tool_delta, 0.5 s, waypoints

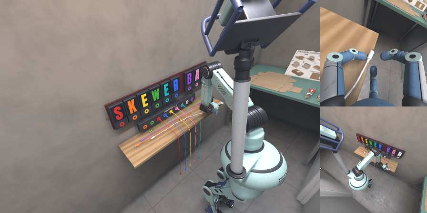R 454 844 1153, 63 46 62, 63 15 -76, 35, tips 0 -26 132, 22 13 132, -22 13 133. Base. Camera 1661, -6 56 83, 99 10 0

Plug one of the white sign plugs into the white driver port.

R493501522505501498499t500499500i499500500m500500500 B500500500
